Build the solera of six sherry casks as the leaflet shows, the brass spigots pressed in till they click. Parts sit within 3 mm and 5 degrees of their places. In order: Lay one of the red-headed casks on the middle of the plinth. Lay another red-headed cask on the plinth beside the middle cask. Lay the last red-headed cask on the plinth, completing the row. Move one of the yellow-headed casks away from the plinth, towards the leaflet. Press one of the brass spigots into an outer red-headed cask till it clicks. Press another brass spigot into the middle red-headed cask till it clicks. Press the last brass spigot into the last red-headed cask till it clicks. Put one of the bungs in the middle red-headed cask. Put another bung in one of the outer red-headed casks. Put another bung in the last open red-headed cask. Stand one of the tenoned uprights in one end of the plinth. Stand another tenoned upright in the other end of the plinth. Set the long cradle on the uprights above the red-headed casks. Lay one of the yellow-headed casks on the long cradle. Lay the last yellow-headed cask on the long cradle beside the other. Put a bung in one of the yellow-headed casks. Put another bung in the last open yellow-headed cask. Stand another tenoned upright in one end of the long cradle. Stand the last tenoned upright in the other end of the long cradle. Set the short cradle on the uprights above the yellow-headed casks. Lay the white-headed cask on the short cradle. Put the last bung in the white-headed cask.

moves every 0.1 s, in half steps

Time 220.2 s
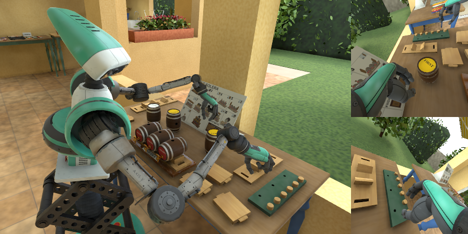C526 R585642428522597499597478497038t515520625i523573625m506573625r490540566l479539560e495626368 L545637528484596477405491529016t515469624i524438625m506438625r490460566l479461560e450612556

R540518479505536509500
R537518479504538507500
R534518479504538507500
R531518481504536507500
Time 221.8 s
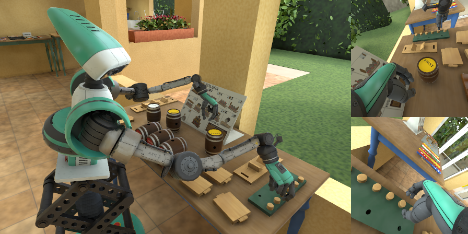C526 R604661418501600502563501422038t515520625i523573625m506573625r490540566l479539560e509619401 L545637528484596477405491529016t515469624i524438625m506438625r490460566l479461560e450612556

hold
R500500500
hold
hold
R502504499500502500500
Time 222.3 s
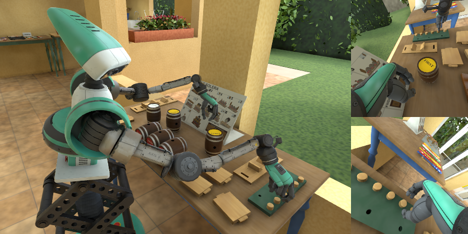C526 R604662418501600501563501422038t515520625i523573625m506573625r490540566l479539560e509619401 L545637528484596477405491529016t515469624i524438625m506438625r490460566l479461560e450612556

R503512500499502498500
R503520500
R503526500
R502524499
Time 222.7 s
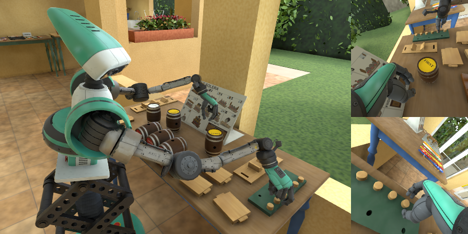C526 R605666418501600501563500422038t515520625i523573625m506573625r490540566l479539560e509619403 L545637528484596477405491529016t515469624i524438625m506438625r490460566l479461560e450612556

R500518500
R499512498
R499506498
R500502500
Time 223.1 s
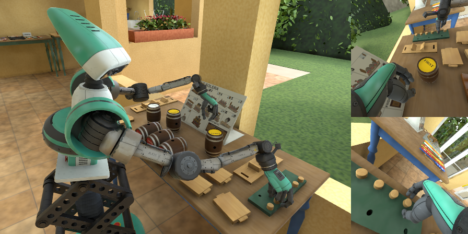C526 R605669418501600501562500422038t515520625i523573625m506573625r490540566l479539560e509620403 L545637528484596477405491529016t515469624i524438625m506438625r490460566l479461560e450612556

hold
Rt500506500i500495500m500495500
hold
Rt500506500i500495500
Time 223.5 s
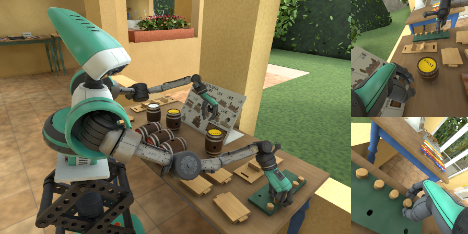C526 R605669418501600501563500422029t515525625i523569625m506569625r490540566l479539560e509620403 L545637528484596477405491529016t515469624i524438625m506438625r490460566l479461560e450612556

Rt500505500i500495500m500495500
Rt500505500i500495500
Rt500505500i500495500m500495500
Rt500504500i500495500m500495500
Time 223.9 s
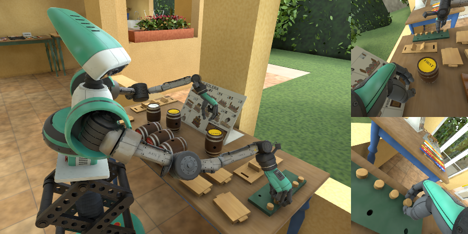C526 R605669418502600501563500422019t515530625i523564626m506565625r490540566l479539560e509620403 L545637528484596477405491529016t515469624i524438625m506438625r490460566l479461560e450612556

Rt500500499i500495500m500495500
Rt500503499i500499500m500499500
Rt500509498i500498499m500499499r500500498l500500499
Rt501514496i499497498m500497498r500500497l501500497
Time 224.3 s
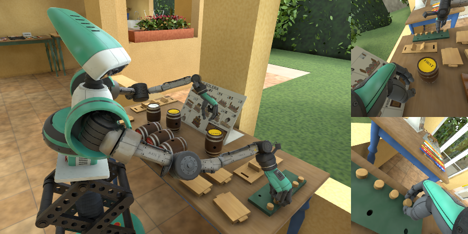C526 R605669418502600501563500422018t515531624i524563626m507564626r490540565l478539559e509620403 L545637528484596477405491529016t515469624i524438625m506438625r490460566l479461560e450612556

Ri499495498
Ri499494498m499493497r500500497
Rt501511497r500500497l501500497
hold
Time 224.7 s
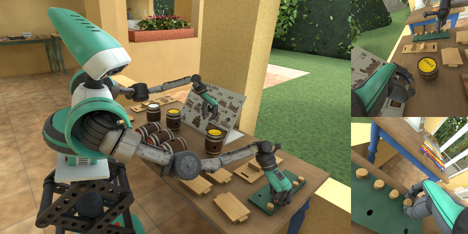C526 R605669418501600501563500422016t515532624i524562625m506564625r490540561l479539556e509620403 L545637528484596477405491529016t515469624i524438625m506438625r490460566l479461560e450612556

Rm500494498r500500497
Rr500500497l500500498
R499496498
R499494498
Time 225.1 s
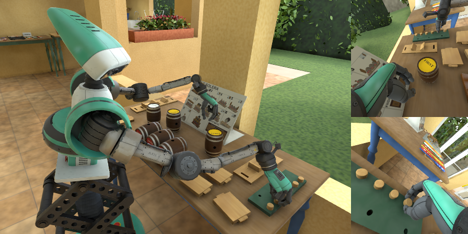C526 R605668418502600501563500422016t515532624i524562625m506564625r491540558l479539553e509620403 L545637528484596477405491529016t515469624i524438625m506438625r490460566l479461560e450612556

R500486500r500501498l500501498
R500478500t501509498i499495499m500495498
R500468500t501508498i499496499
R499462498r499502499l500501500
